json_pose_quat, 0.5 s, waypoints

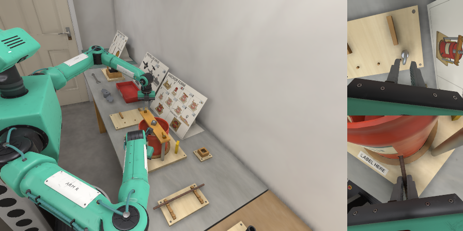R 487 -158 56, 22 26 -94, 77 -64 0, 9. L 621 244 84, 0 0 -100, 96 -27 0, 23. Base. Camera 322 -752 768, 37 72 -58, 91 -40 8
{"right": {"position": [0.487, -0.158, 0.056], "rotation": [0.073, -0.891, -0.419, -0.157], "gripper": 0.009}, "left": {"position": [0.621, 0.244, 0.084], "rotation": [0.001, -0.796, -0.606, 0.002], "gripper": 0.023}, "base": [0.000, 0.000, 0.000]}

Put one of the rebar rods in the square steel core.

{"right": {"position": [0.506, -0.134, 0.056], "gripper": 0.000}, "left": {"rotation": [0.000, -0.796, -0.606, 0.003]}}
